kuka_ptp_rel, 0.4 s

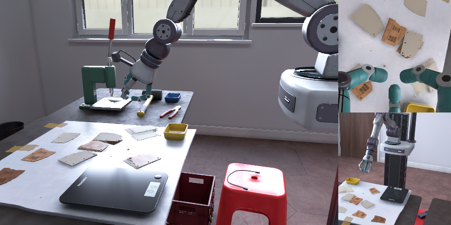R joints 7 48 102 -4 95, 564 -60 174, 55 -7 -84, -19 -98 -5, 17, tips 0 -17 111, 13 7 111, -13 7 111. Torso joints 676. Camera 280 730 389, 19 -93 -30, -98 -20 0

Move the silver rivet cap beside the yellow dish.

PTP_REL {A1 -0.05, A2 -0.04, A3 0.06, A4 -0.01, A5 0.04}
SET_thumb({thumb_x 0.0, thumb_y 1.8, thumb_z 0.8})
SET_index({index_x 3.5, index_y 0.7, index_z 0.8})
SET_middle({middle_x -3.4, middle_y 0.7, middle_z 0.8})
SET_torso({t1 -37.3})
